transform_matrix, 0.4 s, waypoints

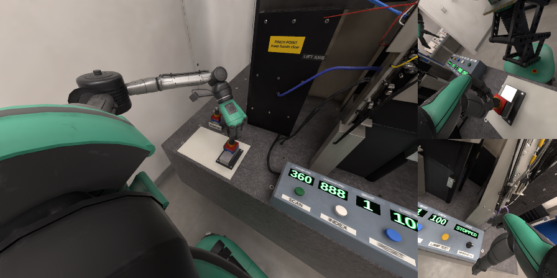R 455 -360 991, 0 0 -100, 100 0 0, 96, tips 15 -12 123, 21 106 124, 4 106 125, -13 107 122, -28 104 102. L 437 305 840, 3 -1 -100, 34 94 0, 2, tips 15 -39 124, 23 -57 125, 6 -55 125, -10 -43 56, -22 -42 51. Base. Head 45 41. Camera 131 60 1256, 42 54 -73, 70 -71 -12
right matrix: 0.000 1.000 -0.001 0.455 1.000 0.000 0.000 -0.360 0.000 -0.001 -1.000 0.991; gripper: 0.096; thumb: 0.015 -0.012 0.123; index: 0.021 0.106 0.124; middle: 0.004 0.106 0.125; ring: -0.013 0.107 0.122; little: -0.028 0.104 0.102
left matrix: -0.941 0.338 0.030 0.437 0.338 0.941 -0.015 0.305 -0.033 -0.004 -0.999 0.840; gripper: 0.002; thumb: 0.015 -0.039 0.124; index: 0.023 -0.057 0.125; middle: 0.006 -0.055 0.125; ring: -0.010 -0.043 0.056; little: -0.022 -0.042 0.051
base: 0.000 0.000 0.000
head: 0.785 0.711

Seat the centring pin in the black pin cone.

right matrix: 0.000 1.000 0.000 0.455 1.000 0.000 0.000 -0.360 0.000 0.000 -1.000 0.991
left matrix: -0.941 0.337 0.029 0.437 0.337 0.941 -0.013 0.305 -0.032 -0.003 -0.999 0.840; gripper: 0.000; thumb: 0.017 -0.047 0.121; index: 0.022 -0.051 0.123; middle: 0.006 -0.051 0.123; ring: -0.011 -0.042 0.056
